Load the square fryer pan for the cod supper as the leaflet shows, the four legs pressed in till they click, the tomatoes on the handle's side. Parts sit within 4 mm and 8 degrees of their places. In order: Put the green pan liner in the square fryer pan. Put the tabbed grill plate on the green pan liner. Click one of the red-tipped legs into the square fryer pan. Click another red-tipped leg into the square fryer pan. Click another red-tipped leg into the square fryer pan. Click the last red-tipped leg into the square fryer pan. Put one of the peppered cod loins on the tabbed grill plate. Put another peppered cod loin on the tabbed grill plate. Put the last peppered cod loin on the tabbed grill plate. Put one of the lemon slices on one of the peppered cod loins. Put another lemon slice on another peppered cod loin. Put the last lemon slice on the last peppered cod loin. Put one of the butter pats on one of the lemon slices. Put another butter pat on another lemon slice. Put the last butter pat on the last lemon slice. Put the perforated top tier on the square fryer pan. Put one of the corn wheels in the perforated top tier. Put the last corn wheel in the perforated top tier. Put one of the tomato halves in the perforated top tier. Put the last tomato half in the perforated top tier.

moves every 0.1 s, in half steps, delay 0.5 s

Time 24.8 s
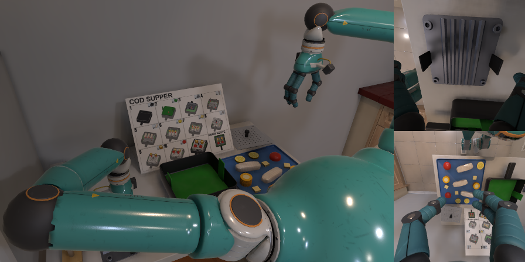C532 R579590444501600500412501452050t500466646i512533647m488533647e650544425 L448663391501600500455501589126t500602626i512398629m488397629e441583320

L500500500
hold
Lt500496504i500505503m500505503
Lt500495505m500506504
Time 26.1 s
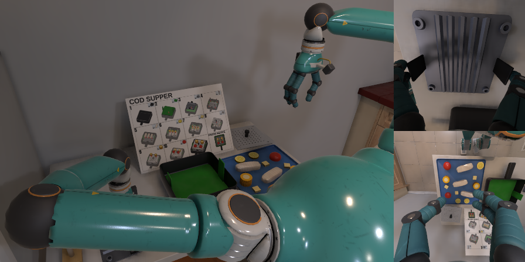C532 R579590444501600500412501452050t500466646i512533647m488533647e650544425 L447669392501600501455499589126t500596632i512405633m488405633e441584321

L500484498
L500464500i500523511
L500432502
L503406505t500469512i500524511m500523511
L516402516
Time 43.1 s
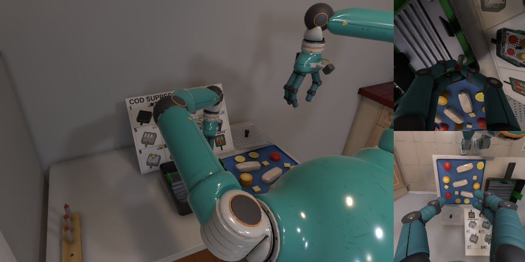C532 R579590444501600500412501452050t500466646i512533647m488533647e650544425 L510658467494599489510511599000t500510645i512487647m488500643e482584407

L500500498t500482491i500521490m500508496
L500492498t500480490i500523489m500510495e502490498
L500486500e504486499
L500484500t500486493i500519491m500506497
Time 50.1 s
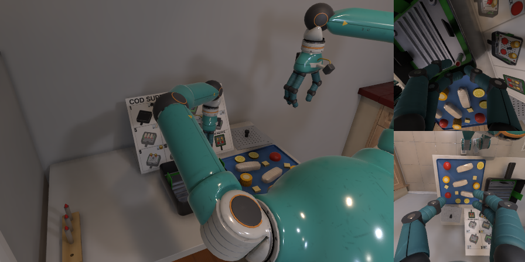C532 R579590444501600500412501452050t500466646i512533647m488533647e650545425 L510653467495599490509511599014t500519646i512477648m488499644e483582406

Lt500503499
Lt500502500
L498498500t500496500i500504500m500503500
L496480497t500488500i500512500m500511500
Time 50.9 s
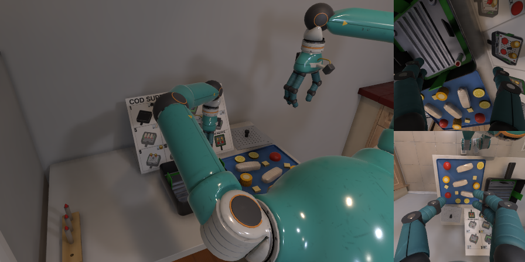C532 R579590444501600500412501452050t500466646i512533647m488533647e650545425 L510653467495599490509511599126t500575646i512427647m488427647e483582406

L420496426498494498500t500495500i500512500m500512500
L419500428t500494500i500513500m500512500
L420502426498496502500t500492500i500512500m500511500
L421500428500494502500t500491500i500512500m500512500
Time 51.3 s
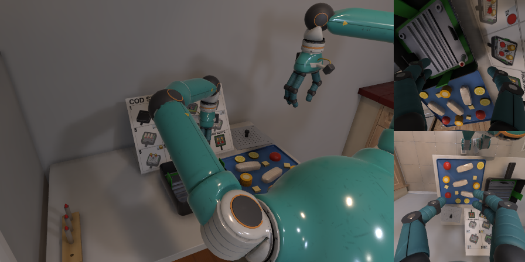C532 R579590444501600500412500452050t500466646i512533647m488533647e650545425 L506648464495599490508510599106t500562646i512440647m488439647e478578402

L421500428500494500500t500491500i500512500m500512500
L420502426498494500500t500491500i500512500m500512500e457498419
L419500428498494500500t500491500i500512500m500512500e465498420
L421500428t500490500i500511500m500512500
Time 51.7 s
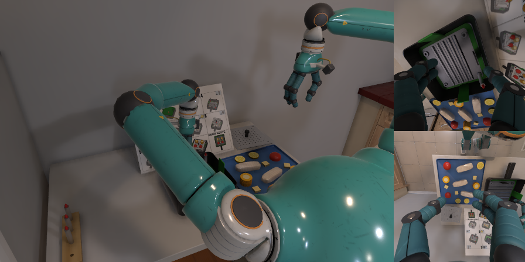C532 R579591444501600500412501452050t500466646i512533647m488533647e650544425 L488646448496599490504510599085t500555646i512454646m488453647e462573386

L421502426498496500500t500488500i500505500m500506500
L420500426498494500500t500488500i500504500m500506500
L420500426498494502500t500488500
L421500428500494502500t500497499i500503499m500504499
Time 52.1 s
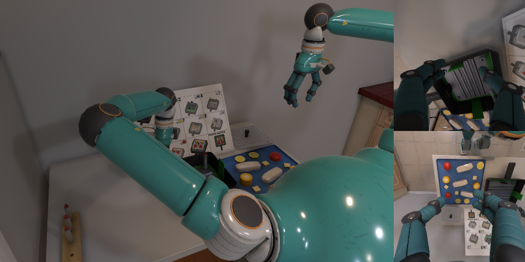C532 R579590444501600500412500452050t500466646i512533647m488533647e650544425 L470647432496599490500510599060t500545646i512468647m488466647e450573368

L421500428500494500500t500490496i500510497m500510497e492512426
L419502428500496500500t500498500i500501500m500502500e498510431
L419500428500496500500t500489497i500506498m500507498
L419502428498494502500t500501502i500496502m500496502
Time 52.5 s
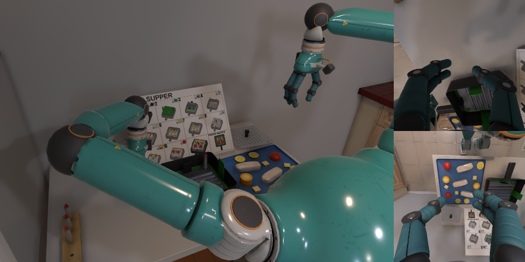C532 R579590444501600500412500452050t500466646i512533647m488533647e650545425 L452647416497599489496511599037t500531646i512477647m488477647e443575349

L421500428498494502500t500497500i500501500m500501500
L425502431500496500500t500503502i500496502m500495501
L434504440500496500500i500497501
L457512462500496502500
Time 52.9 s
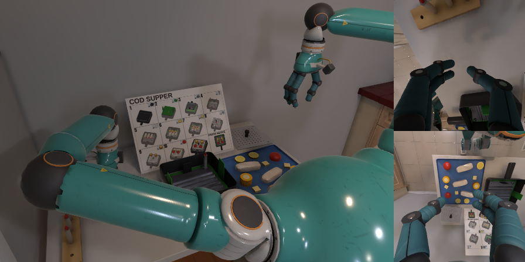C532 R579590444501600500412500452050t500466646i512533647m488533647e650545425 L434647400497599489492510599021t500522644i512484645m488484645e441578332

L480518483
L495514495
hold
L500500500
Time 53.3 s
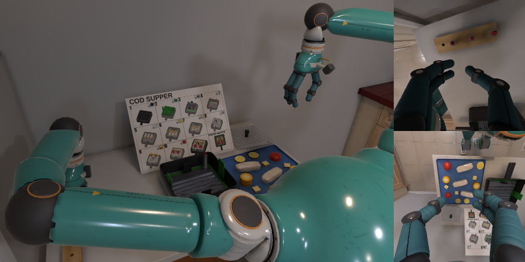C532 R579590444501600500412500452050t500466646i512533647m488533647e650545425 L416647384498599489488511599020t500520645i512483646m488483646e442582320

hold
hold
hold
L500512500
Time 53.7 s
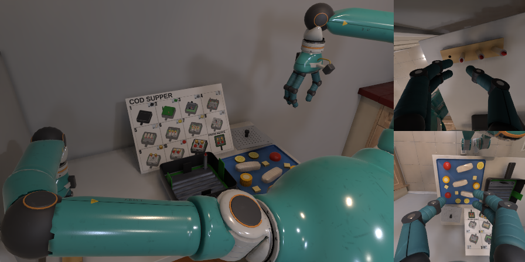C532 R579590444501600500412501452050t500466646i512533647m488533647e650545425 L410650379497599489486511599024t500521645i512480647m488480646e442584317

L500524502
L500534502
L500536502
L500530500
L500520500
L500510500
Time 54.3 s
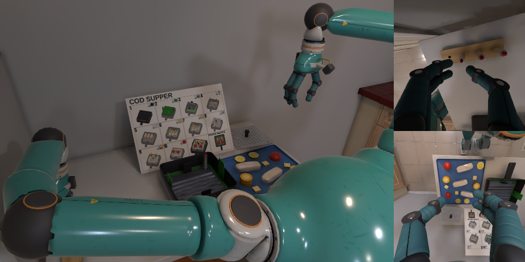C532 R579590444501600500412501452050t500466646i512533647m488533647e650545425 L410651379497599489486511598024t500521645i512480647m488480646e442584317

hold
hold
hold
Lt500495500i500505500m500504500
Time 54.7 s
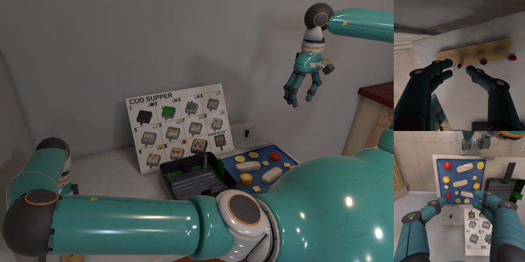C532 R579590444501600500412501452050t500466646i512533647m488533647e650545425 L410657379497599489486511598024t500521645i512480647m488480646e441585318

hold
Lt500495500i500506500m500504500
Lt500495500i500506500m500505500
Lt500495500i500506500
Lt500495500i500506500m500505500
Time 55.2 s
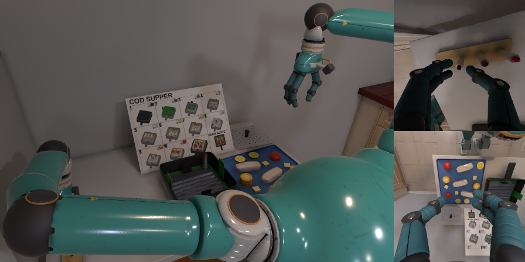C532 R579590444501600500412501452050t500466646i512533647m488533647e650545425 L410659379497599489486511599024t500521645i512480647m488480646e441585319

Lt500500499i500501499m500505500
Lt500501500m500505500
Lm500505500
Lm500505500
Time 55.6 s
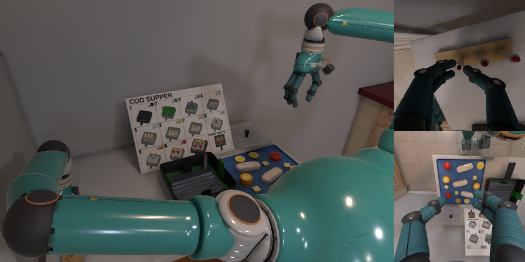C532 R579590444501600500412501452050t500466646i512533647m488533647e650545425 L410659379497599489486511599013t500515645i512486647m488484646e441585319

Lt500499500m500502500
Lt500488495i500509497m500507497
Lt500477488i500517492m500515492
Lt500471482i500524488m500520488
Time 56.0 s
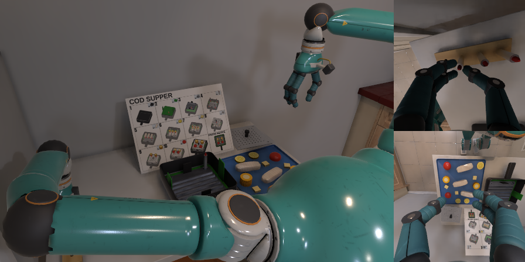C532 R579590444501600500412501452050t500466646i512533647m488533647e650545425 L410659379497599489486511598009t500515646i512487647m488491647e441585319

L500490502t500475485i500525487m500515491
L502470502t500476486i500527486
L511446506i500528486
L526422514
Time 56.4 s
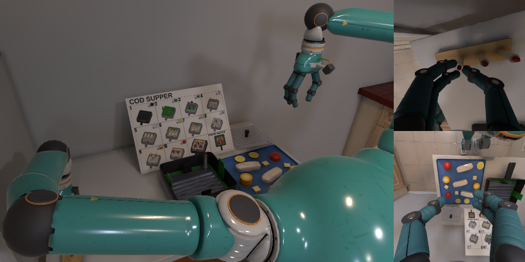C532 R579590444501600500412501452050t500466646i512533647m488533647e650545425 L410659379497599489486511599002t500512645i512488646m488497645e441585319

L549424525500498500500e506480503
L572446534500496500500
L587470543498494500500
L595490546498492498500
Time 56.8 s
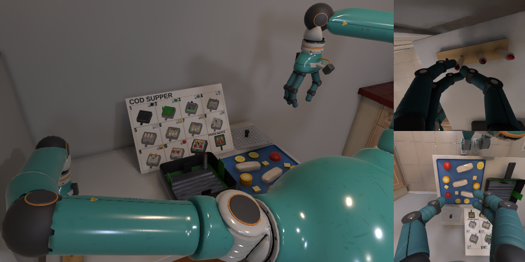C532 R579590444501600500412501452050t500466646i512533647m488533647e650545425 L410655379497599489486511598000t500508643i512487646m488504641e441585318

L596498548500494498500
L597500546500494500500
L597500546500492500500e501478549
L597500544500492498500e506472557
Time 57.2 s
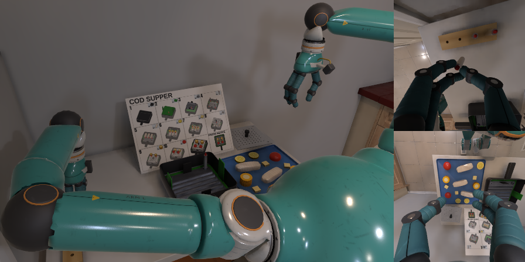C532 R579590444501600500412501452050t500466646i512533647m488533647e650544425 L423641385497599489484510598000t500508643i512487647m488504641e443581318

L597500546500494498500t500477487i500529485
L597500546500494498500
L597500546500494498500
L597498546500494500500e520474575
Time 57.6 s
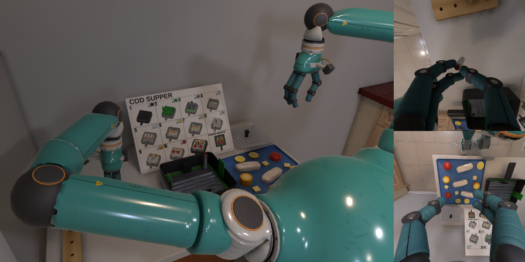C532 R579590444501600500412501452050t500466646i512533647m488533647e650544425 L445640395497599489479511597000t500508643i512487647m488504641e442578326

L597500546500492500500e527472579
L595500546500492498500e533474579
L595498546502494498500
L596498548502494500500
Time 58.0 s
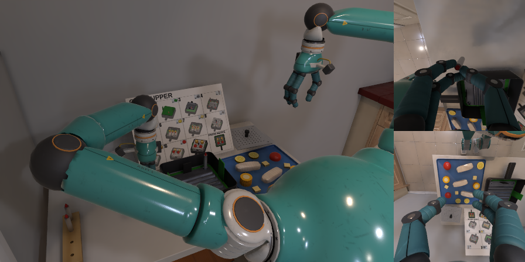C532 R579590444501600500412501452050t500466646i512533647m488533647e650544425 L466640405498599488474511596000t500508643i512487647m488504641e444572340

L595502546500494500500
L595500546500494498500
L595502546500494498500t500478488i500529484e562488575
L593508543502494500500
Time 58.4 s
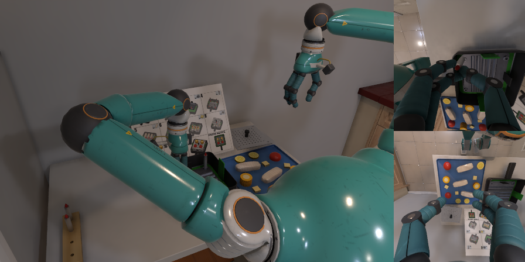C532 R579590444501600500412501452050t500466646i512533647m488533647e650545425 L488640415499599488469511594000t500508643i512487647m488504641e449567358

L578524537502494500500
L555546526500494498500
L528552514500496498500
L509542505
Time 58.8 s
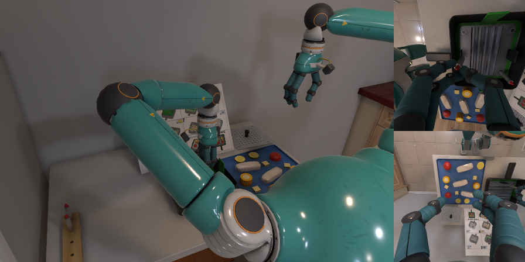C532 R579591444501600500412501452050t500466646i512533647m488533647e650544425 L510640425499599488465511593000t500508643i512487647m488504641e460564376

L502526502502498500500
hold
hold
hold
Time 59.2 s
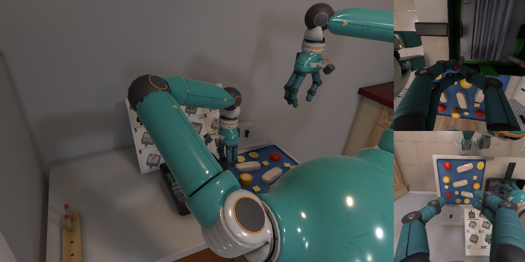C532 R579590444501600500412501452050t500466646i512533647m488533647e650544425 L525647432500599488461511591000t500509644i512487646m488504641e472565390

hold
hold
L498506502494500499500i500530483
L497512506488500500500
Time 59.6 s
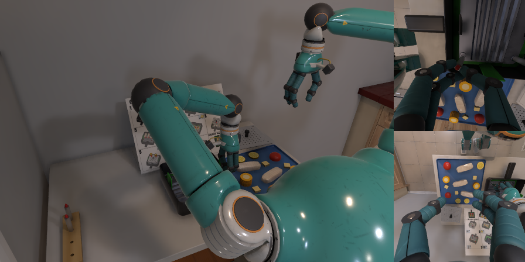C532 R579590444501600500412501452050t500466646i512533647m488533647e650545425 L526652433500599488460511591000t500509644i512487646m488504641e473567393

L499520506488500500500
L500522502
L500518500498500500500
L500512500
L500512500
L500512500
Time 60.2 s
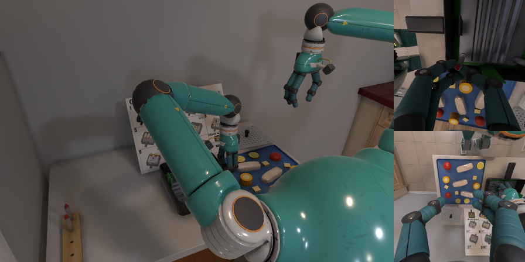C532 R579590444501600500412501452050t500466646i512533647m488533647e650545425 L525653433500599484460515590000t500509644i512487646m488504641e474569395

L500516500
L500518500
L498520500t500479489
L498524498
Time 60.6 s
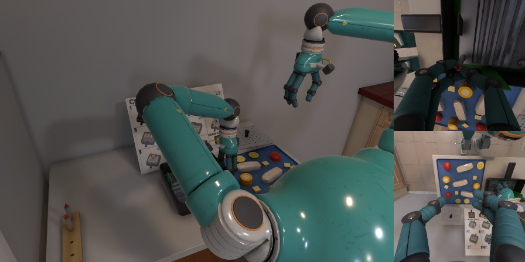C532 R579590444501600500412501452050t500466646i512533647m488533647e650545425 L525657434500598481460517590000t500509644i512487646m488504641e475572397

L498522498t500475485i500525489
L498520498
L498512498
L499500496
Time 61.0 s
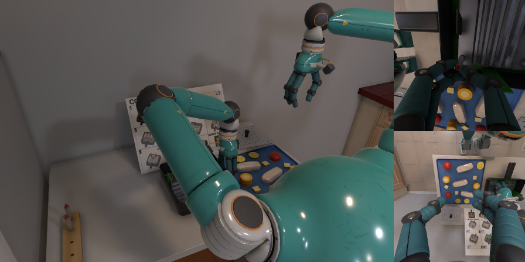C532 R579590443501600500412501452050t500466646i512533647m488533647e650544425 L525659434500598481460517590000t500508643i512487646m488504641e475573397

L499496496
L501492496
L500492498
Li500528487
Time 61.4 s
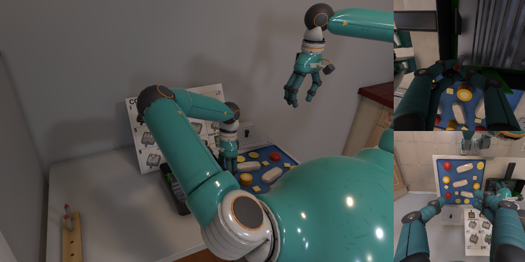C532 R579591444501600500412501452050t500466646i512533647m488533647e650544425 L525660434500598481460517590000t500507642i512486646m488504641e475574398

hold
hold
hold
hold
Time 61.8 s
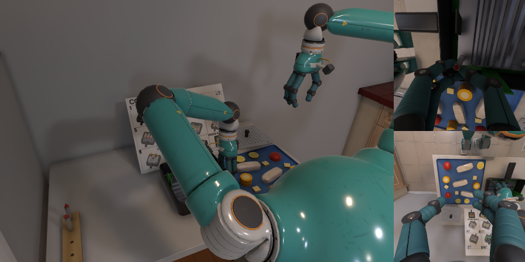C532 R579591444501600500412501452050t500466646i512533647m488533647e650545425 L525659434500598481460518590000t500507643i512485647m488504641e475573397

hold
L502500500e506494501
L504502501
L504502501
L502504500
L500502500
hold
